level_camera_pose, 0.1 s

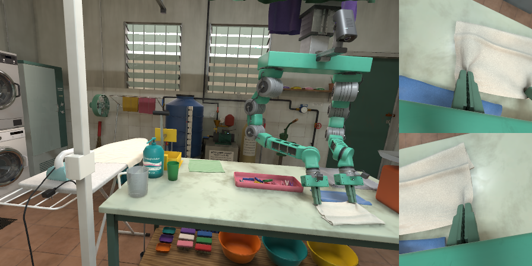R 589 479 837, 2 88 -48, -100 1 -3, 2. L 756 464 840, 1 88 -48, -100 0 -3, 2. Base. Camera 488, 1 18 98, 100 -5 0
R647620459502588452400501497002 L689616460501588452400500497002 B500500500

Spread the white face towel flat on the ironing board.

R647612456502588452400501497005 L689609457501588452400499497000
